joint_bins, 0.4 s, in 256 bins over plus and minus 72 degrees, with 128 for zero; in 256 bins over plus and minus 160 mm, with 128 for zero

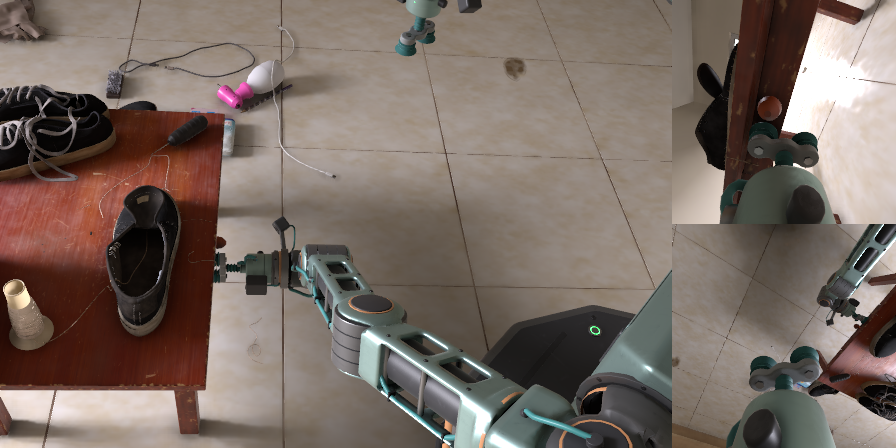R joints 146 -3 14 73 18 -72 -3, 615 -158 560, 0 0 -100, 0 100 0, 40. L joints 65 -5 68 34 25 89 57, 730 165 180, 70 71 0, 0 0 -100, 0. Torso joints 41. Camera 126 661 1208, 38 -54 -75, -74 -67 10

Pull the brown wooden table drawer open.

128 128 128 128 128 128 128 255 128 127 126 122 125 122 126 0 128
